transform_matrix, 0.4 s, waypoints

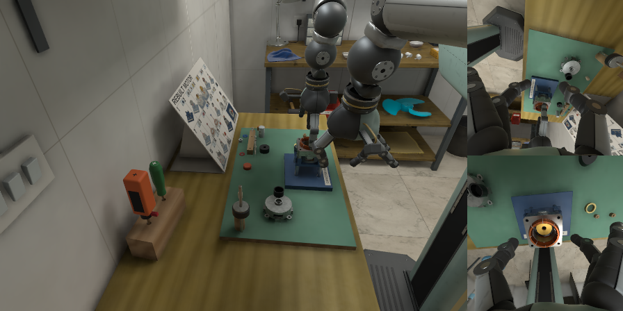R 435 0 1004, -1 -2 -100, 7 -100 2, 88, tips 0 -55 145, 23 99 132, 0 51 147, -23 100 131. L 383 234 1079, 4 -17 -98, 98 21 0, 46, tips 0 33 145, 23 -102 129, 0 -31 147, -23 -103 129. Base. Camera 489 771 1459, 19 -79 -58, -98 -20 -4
right matrix: 0.997 0.073 -0.009 0.435 0.073 -0.997 -0.016 0.000 -0.010 0.015 -1.000 1.004; gripper: 0.088; thumb: 0.000 -0.055 0.145; index: 0.023 0.099 0.132; middle: 0.000 0.051 0.147; ring: -0.023 0.100 0.131
left matrix: -0.207 0.978 0.036 0.383 0.962 0.210 -0.174 0.234 -0.177 -0.001 -0.984 1.079; gripper: 0.046; thumb: 0.000 0.033 0.145; index: 0.023 -0.102 0.129; middle: 0.000 -0.031 0.147; ring: -0.023 -0.103 0.129
base: 0.000 0.000 0.000

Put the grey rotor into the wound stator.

right matrix: 0.998 0.060 -0.011 0.434 0.060 -0.998 -0.016 -0.002 -0.012 0.016 -1.000 1.007; gripper: 0.085; thumb: 0.000 -0.052 0.145; index: 0.023 0.102 0.130; middle: 0.000 0.050 0.147; ring: -0.023 0.103 0.129
left matrix: -0.216 0.976 0.037 0.386 0.960 0.219 -0.174 0.234 -0.178 -0.002 -0.984 1.080; gripper: 0.045; thumb: 0.000 0.031 0.145; index: 0.023 -0.103 0.129; middle: 0.000 -0.029 0.147
